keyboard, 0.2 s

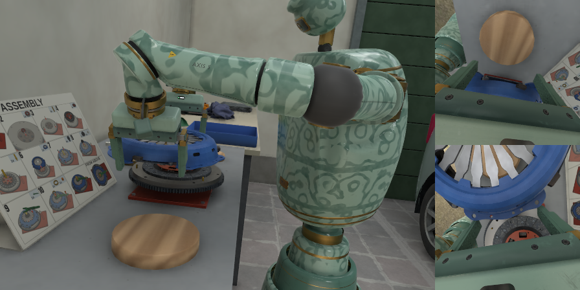R -87 202 891, -3 93 -35, -100 0 9, 110. L -110 200 633, 4 94 34, -100 1 9, 110. Base. Camera 386, 2 23 97, 100 -9 0

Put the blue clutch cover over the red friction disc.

R> r2 w29 x1 L> r2 w29
